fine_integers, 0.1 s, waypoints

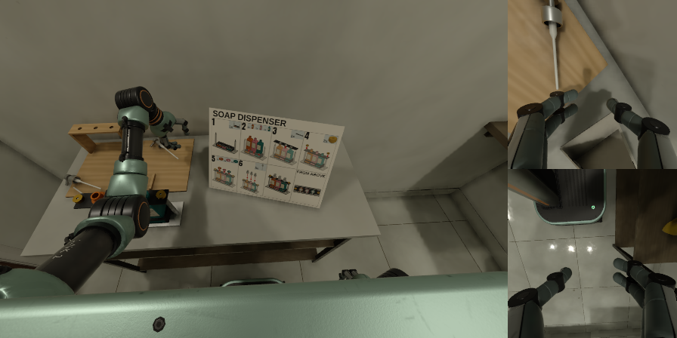R 130 -303 748, 0 0 -100, 100 0 0, 59, tips 0 -39 145, 12 38 146, -12 38 146. L 664 253 909, 27 -21 -94, 69 -64 34, 41, tips 0 29 145, 12 -28 146, -12 -29 146. Base. Camera 123 -5 1475, 56 -3 -83, -5 -100 0
12958,-30304,74824,22194,22195,9,5949,0,-3867,14539,1152,3792,14642,-1151,3792,14642,66394,25288,90916,25874,11336,2406,4060,0,2918,14507,1152,-2844,14625,-1151,-2859,14613,0,0,0

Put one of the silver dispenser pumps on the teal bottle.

12927,-30324,74819,22146,22241,-12,6013,0,-3898,14542,1152,3899,14660,-1152,3899,14660,66394,25317,90890,25869,11325,2397,4192,0,2943,14532,1152,-2882,14632,-1151,-2896,14620,1112,5281,-3
